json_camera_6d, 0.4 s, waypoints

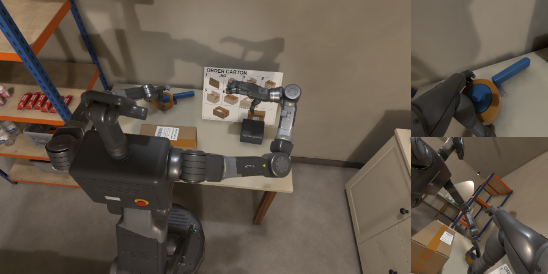R 140 -144 1167, -70 34 63, -70 -47 -53, 96, tips 15 -36 106, 21 130 107, 4 130 108, -13 131 105, -31 125 83. L -245 -218 1617, 26 53 81, 12 81 -57, 96, tips 15 24 116, 21 -124 112, 4 -117 118, -13 -117 116, -28 -114 95. Base. Camera 2047, 0 -57 -82
{"right": {"position": [0.140, -0.144, 1.167], "rotation": [-0.120, 0.814, -0.568, -0.702, -0.474, -0.531], "gripper": 0.096, "thumb": [0.015, -0.036, 0.106], "index": [0.021, 0.130, 0.107], "middle": [0.004, 0.130, 0.108], "ring": [-0.013, 0.131, 0.105], "little": [-0.031, 0.125, 0.083]}, "left": {"position": [-0.245, -0.218, 1.617], "rotation": [0.959, -0.243, -0.146, 0.120, 0.814, -0.568], "gripper": 0.096, "thumb": [0.015, 0.024, 0.116], "index": [0.021, -0.124, 0.112], "middle": [0.004, -0.117, 0.118], "ring": [-0.013, -0.117, 0.116], "little": [-0.028, -0.114, 0.095]}, "base": [0.000, 0.000, 0.000]}

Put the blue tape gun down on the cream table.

{"right": {"position": [0.140, -0.144, 1.167], "rotation": [-0.119, 0.815, -0.567, -0.703, -0.473, -0.531], "gripper": 0.096, "thumb": [0.015, -0.036, 0.106], "index": [0.021, 0.129, 0.107], "middle": [0.004, 0.130, 0.109], "ring": [-0.013, 0.131, 0.104], "little": [-0.031, 0.125, 0.084]}, "left": {"position": [-0.246, -0.249, 1.572], "rotation": [0.959, -0.243, -0.145, 0.120, 0.814, -0.568], "gripper": 0.096, "thumb": [0.016, 0.023, 0.117], "index": [0.021, -0.117, 0.117], "middle": [0.004, -0.117, 0.119], "ring": [-0.013, -0.117, 0.116], "little": [-0.028, -0.114, 0.095]}, "base": [0.000, 0.000, 0.000]}
